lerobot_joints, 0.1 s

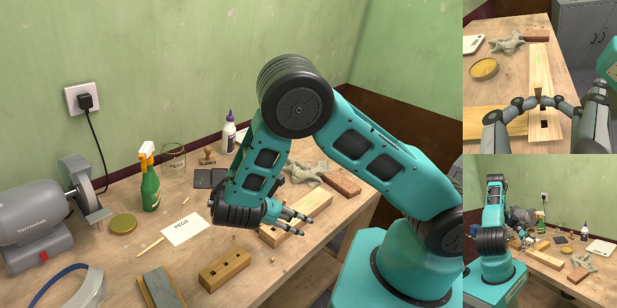R joints -33 50 123 50 44 -154, 328 -19 905, -24 -81 -54, -96 29 -1, 3, tips 0 -11 108, 19 79 115, 0 7 110, -19 74 117. Camera 148 597 1466, 41 -73 -54, -85 -52 7
{"j1.pos": -32.8, "j2.pos": 50.3, "j3.pos": 122.7, "j4.pos": 50.2, "j5.pos": 44.5, "j6.pos": -154.1, "grip.pos": 3, "thumb_x.pos": 0.0, "thumb_y.pos": -11.2, "thumb_z.pos": 107.6, "index_x.pos": 19.3, "index_y.pos": 78.8, "index_z.pos": 114.7, "middle_x.pos": 0.0, "middle_y.pos": 6.5, "middle_z.pos": 109.8, "ring_x.pos": -19.3, "ring_y.pos": 74.3, "ring_z.pos": 117.2}

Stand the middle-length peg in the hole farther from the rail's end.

{"j1.pos": -33.2, "j2.pos": 52.6, "j3.pos": 123.6, "j4.pos": 49.9, "j5.pos": 42.9, "j6.pos": -153.4, "grip.pos": 0, "thumb_x.pos": 0.0, "thumb_y.pos": -9.1, "thumb_z.pos": 106.4, "index_x.pos": 19.3, "index_y.pos": 79.8, "index_z.pos": 114.2, "middle_x.pos": 0.0, "middle_y.pos": 2.6, "middle_z.pos": 107.7, "ring_x.pos": -19.3, "ring_y.pos": 75.1, "ring_z.pos": 116.8}
